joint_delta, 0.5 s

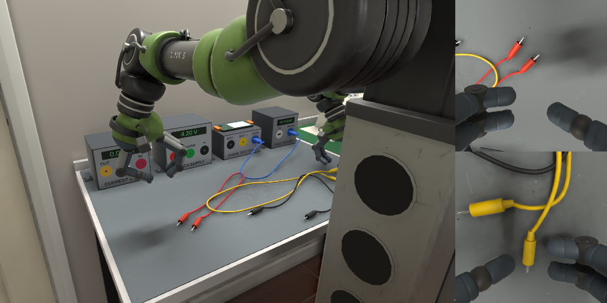R joints 10 -20 97 -16 -112 -20, 249 -286 22, 4 -6 -100, 98 17 3, 26, tips 0 -22 129, 12 21 131, -12 21 131. L joints 5 -34 122 -20 -76 -106, 258 228 113, 0 -32 -95, 27 91 -31, 26, tips 0 22 129, 12 -21 131, -12 -21 131. Torso joints 825. Base. Camera -267 402 392, 78 -49 -38, -53 -85 1

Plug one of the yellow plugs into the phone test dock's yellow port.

R500519443509526510501t500500500i500500500m500500500 L500500500500500500501t500500500i500500500m500500500 B500500500
